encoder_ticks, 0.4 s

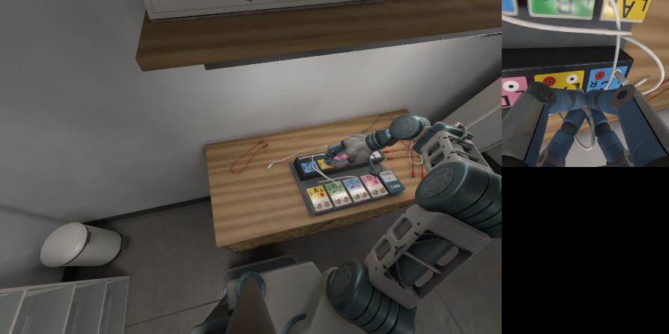R joints -44 0 39 79 -55 56 -50, 351 523 118, -40 25 -88, -69 56 47, 5, tips 0 -12 156, 11 0 158, 0 12 157, -11 0 158. Torso joints 523. Base. Head 78 60. Camera -46 229 698, 10 49 -87, 98 -21 0
1552,2051,2489,2949,1417,2690,1481,5,0,-12,156,11,0,158,0,12,157,-11,0,158,523,0,0,2048,2936,2731

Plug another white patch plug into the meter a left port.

1552,2047,2481,2968,1444,2681,1462,0,0,17,135,-33,0,119,0,-30,121,33,0,119,523,0,0,2048,2936,2731
